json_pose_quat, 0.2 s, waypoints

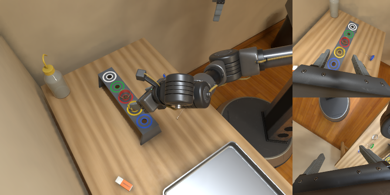R 456 18 293, 0 0 -100, 0 100 0, 110. L 691 386 192, 57 -33 -75, -53 -85 -2, 70. Camera 589 790 802, 12 -55 -83, -99 -14 -4
{"right": {"position": [0.456, 0.018, 0.293], "rotation": [0.000, 0.000, -1.000, 0.000], "gripper": 0.110}, "left": {"position": [0.691, 0.386, 0.192], "rotation": [0.088, 0.900, -0.259, 0.340], "gripper": 0.070}}

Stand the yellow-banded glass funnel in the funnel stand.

{"right": {"position": [0.457, 0.018, 0.294]}, "left": {"position": [0.689, 0.388, 0.192], "rotation": [0.089, 0.900, -0.260, 0.338]}}
